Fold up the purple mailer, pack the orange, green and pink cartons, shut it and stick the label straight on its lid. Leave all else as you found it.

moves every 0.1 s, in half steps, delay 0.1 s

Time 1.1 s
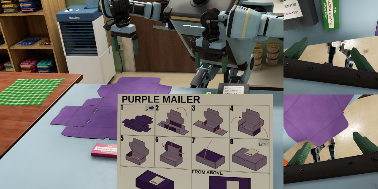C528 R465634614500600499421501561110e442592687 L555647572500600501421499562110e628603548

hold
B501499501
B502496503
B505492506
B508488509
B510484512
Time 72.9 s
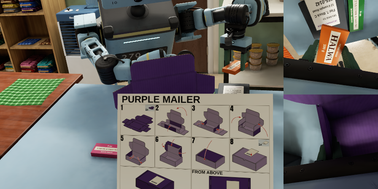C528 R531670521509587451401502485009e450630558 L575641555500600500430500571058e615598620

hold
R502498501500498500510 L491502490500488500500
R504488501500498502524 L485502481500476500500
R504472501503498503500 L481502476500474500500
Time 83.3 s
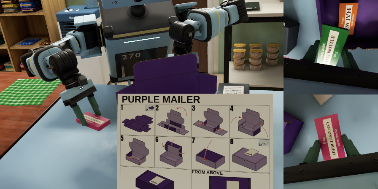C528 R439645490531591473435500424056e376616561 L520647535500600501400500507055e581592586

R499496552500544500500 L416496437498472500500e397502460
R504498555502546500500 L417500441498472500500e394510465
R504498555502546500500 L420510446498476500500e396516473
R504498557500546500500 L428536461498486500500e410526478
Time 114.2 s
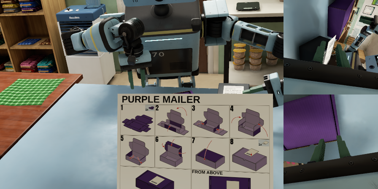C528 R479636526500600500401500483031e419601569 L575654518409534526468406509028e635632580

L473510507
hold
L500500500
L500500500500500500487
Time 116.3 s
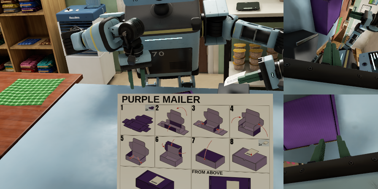C528 R479636526500600500401500483031e419601569 L570638523409531526470405509000e638629583

R518496506e510484499 L455498493500490500500e500496502
R538492511e522470498 L410498488500480500500e500496500
R545488513e526476497 L394498488500476500500
R542490512e528486495 L395498486500476500500
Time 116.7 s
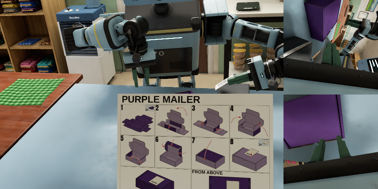C528 R484635527500600500401500483031e421597569 L558638521407531517469405506000e638628583

R542490512 L393496486500476500500
R542492512 L395496486500474500500
R545490513 L393496486500474500500
R544490511 L395496486500476500500
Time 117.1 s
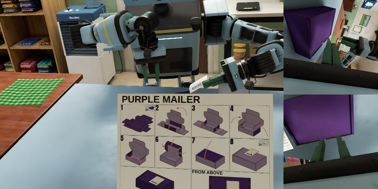C528 R494633530500600500401500483031e428595567 L535637518405532500468405500000e634629579

R542490512 L395496486500476502500e466484465
R540492512 L401496486499476502500e464472464
R529494509 L427498490498482500500
R518496506 L455498493500488500500
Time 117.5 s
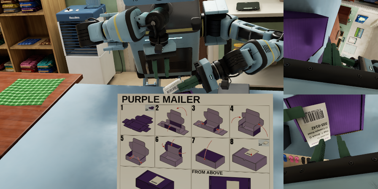C528 R503631533500600500401500483031e435593566 L513636515406531485470405495000e627626571

R509498502 L478500495
hold
R500500500 L500500500
hold
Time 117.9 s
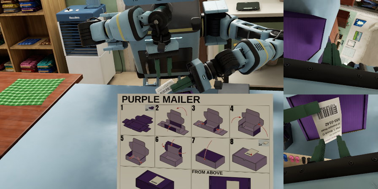C528 R505630533500600500401500483031e437593566 L509636514407531481470405494000e624624568

hold
hold
R501544498 L500526500500498500500
R501590496500502500500e487542491 L500550498500496500500
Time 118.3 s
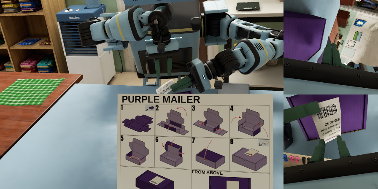C528 R505631533500600500401500483031e437593566 L509636514407531481470405494000e624624569

R501606496e487548491 L500556494e500514502
R500594498 L500542492e496520501
R500568502 L500524494e496522501
R500538500 L501514498500500498510e498512500
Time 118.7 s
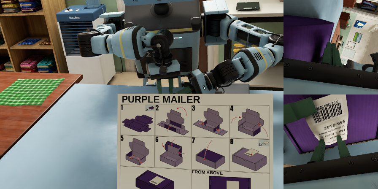C528 R505653533500600501401500484031e435603564 L509647513407531480470405493000e623628569

R500522500 L501504498500500500509
R498516500 L501498498500498500513
hold
L500500498500500500500
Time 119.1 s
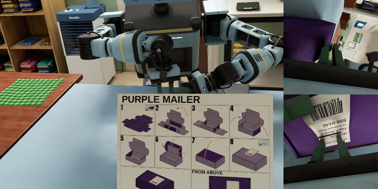C528 R505656533501600500401501484031e434606564 L509648513407531479470405493014e623630569

L500502498
hold
hold
R500508500 L517494504
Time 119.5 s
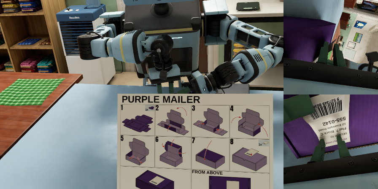C528 R505656533501600499401501484031e434606564 L509648513407531479470405493014e623630569

R500506500 L535488508
R500506500500500502500 L541490506501500496500
L536494505501502489494
L529504501506506474500
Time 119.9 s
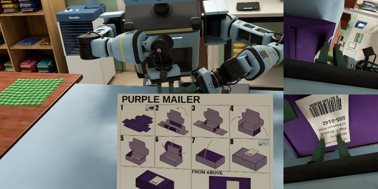C528 R505655533500600500401500484030e434606564 L515646514408532479468405493014e627629572

L521514495508506459495
L518518491509506454500e475436475
L516522492509504461500e474448478
L511526495504502476500
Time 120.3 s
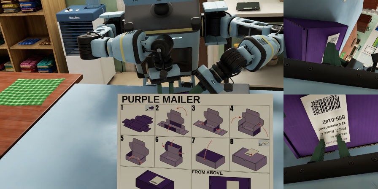C528 R505655533500600499401500484031e434605564 L520648514418556485445417491000e626618570

L504530499
L500532500
R500506498 L500530500
R501504487 L500522498
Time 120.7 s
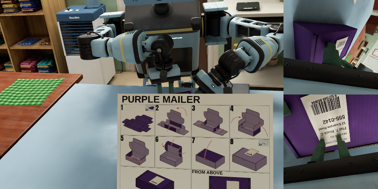C528 R505655533500600499401500484030e434606564 L522654513424564487437423490000e624617568

R503504472 L500524498
R506504459 L500524500
R507504455
R507504455
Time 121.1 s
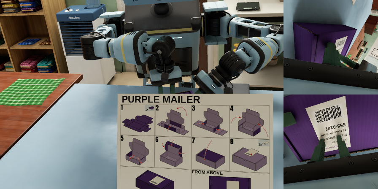C528 R506655527500600500401500484031e437606563 L522655513423563486438422490000e624618569

R505504455
R505504455
R505504455
R507504455
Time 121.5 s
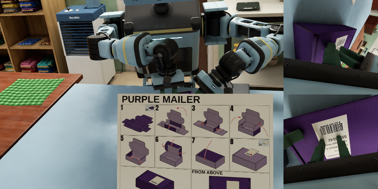C528 R507655519500600500401500484031e444607563 L522655513423563486438422491000e624618569

R506504457
R507504461
R506502467 L499520502
R503496481 L499510502
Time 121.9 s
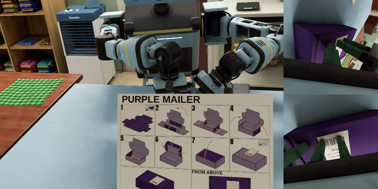C528 R508655511500600501401500484031e452607562 L522655513423563486438422490000e624618569

R499484490 L499496502
R500458498e503470505 L499474502
R493440504500500500508 L499446502501502498527
R464436520 L500418502e498460500
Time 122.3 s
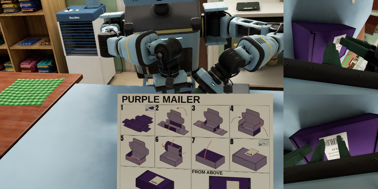C528 R508649508500600500401500484031e455605563 L522651513424564487437423489000e624617568

R434442531500500500511 L500408500500500500539e496452501
R419444537 L498418499
R422444541500500500508 L498440500
R422446541502500500500 L500470502
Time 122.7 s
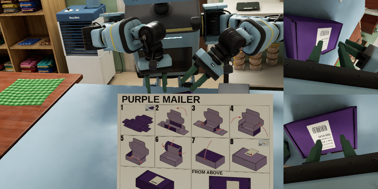C528 R494636515500600499401500484053e440597565 L522633513425564488436424490040e623608568

R423444538502500500505
R428450535e433468529
R440458530e446458532
R466476519
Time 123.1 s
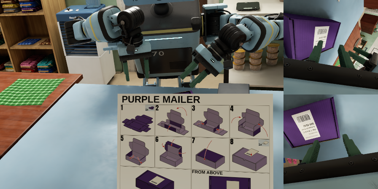C528 R478625523500600499401500484060e423592570 L522630514425564488436424490040e623606568

hold
L501502498
hold
hold
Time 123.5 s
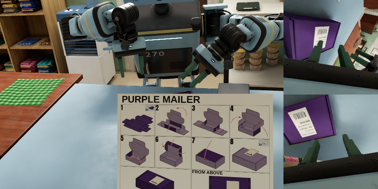C528 R476623524500600500401500484060e419588572 L522630513424564488436423490040e623607568

hold
hold
hold
hold
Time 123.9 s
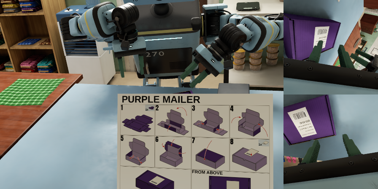C528 R476623524500600500401500484060e419588572 L522630513424564488436423490040e623607568

hold
hold
hold
hold
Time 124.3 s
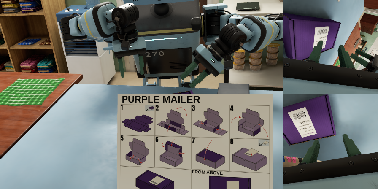C528 R476623524500600500401500484060e419588572 L522630513424564488436423490040e623607568

done
